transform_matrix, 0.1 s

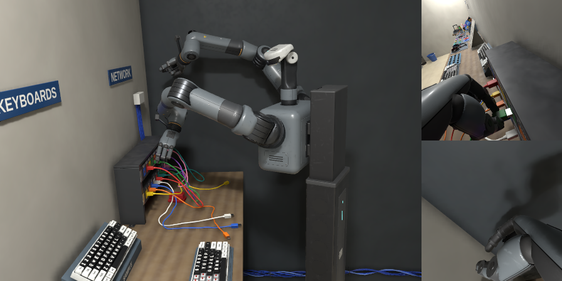R 704 -30 559, 84 35 -42, 26 -93 -27, 9, tips 26 28 124, 25 64 125, 6 44 75, -13 40 67. L 538 242 205, 29 17 -94, 52 -86 0, 0, tips 22 -35 124, 25 -60 124, 6 -43 75, -13 -40 67. Base. Camera -502 1408 674, 54 -81 -25, -84 -54 -5
right matrix: 0.480 0.258 0.839 0.704 -0.115 -0.929 0.352 -0.030 0.870 -0.265 -0.416 0.559; gripper: 0.009; thumb: 0.026 0.028 0.124; index: 0.025 0.064 0.125; middle: 0.006 0.044 0.075; ring: -0.013 0.040 0.067
left matrix: 0.806 0.516 0.289 0.538 0.487 -0.857 0.169 0.242 0.335 0.004 -0.942 0.205; gripper: 0.000; thumb: 0.022 -0.035 0.124; index: 0.025 -0.060 0.124; middle: 0.006 -0.043 0.075; ring: -0.013 -0.040 0.067
base: 0.000 0.000 0.000

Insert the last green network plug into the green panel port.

right matrix: 0.481 0.258 0.838 0.705 -0.115 -0.929 0.352 -0.030 0.869 -0.266 -0.417 0.559; gripper: 0.010; thumb: 0.025 0.028 0.124; ring: -0.013 0.041 0.067
left matrix: 0.805 0.516 0.293 0.541 0.487 -0.857 0.169 0.242 0.338 0.006 -0.941 0.206; thumb: 0.025 -0.054 0.117; index: 0.023 -0.044 0.118
